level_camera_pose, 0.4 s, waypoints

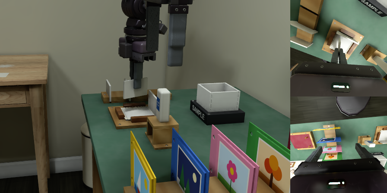R 30 99 545, 0 100 0, -25 0 97, 110. L -19 261 918, -1 100 1, 58 1 -82, 4. Base. Camera 355, 1 31 95, 100 -3 0
R507525386500600500475500597110 L495565479499600501558501418004 B500500500

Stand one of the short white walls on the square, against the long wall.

R508525386500600500475500597110 L499572468500600500526500403000
